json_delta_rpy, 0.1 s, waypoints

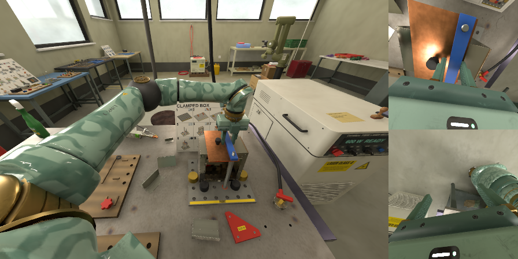R 267 -480 251, -1 0 -100, -91 42 1, 110. L 569 152 239, 0 1 -100, 58 -81 -1, 33. Base. Head 33 37. Camera 150 47 609, 67 44 -60, 55 -84 0

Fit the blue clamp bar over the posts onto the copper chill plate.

{"right": {"position": {"x": -0.1, "y": 0.4, "z": 0.6}, "rotation": {"roll": -0.3, "pitch": -0.3, "yaw": 0.7}}, "left": {"position": {"x": -0.2, "y": 3.0, "z": 27.6}, "rotation": {"roll": 0.0, "pitch": 0.1, "yaw": 0.3}, "grip": 0.38}, "base": {"forward": -0.1, "left": 0.5, "turn_left": -0.1}}
